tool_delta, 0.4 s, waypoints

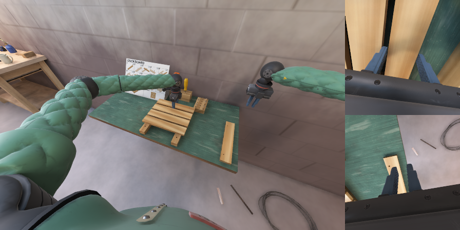R 474 459 533, 0 100 0, 92 0 -39, 19. L 20 596 693, 0 100 0, 39 0 92, 61. Base. Head 11 45. Camera 648, 0 72 70, 100 0 0

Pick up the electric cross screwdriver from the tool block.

R500500500 L516545360 B500500500 E500500
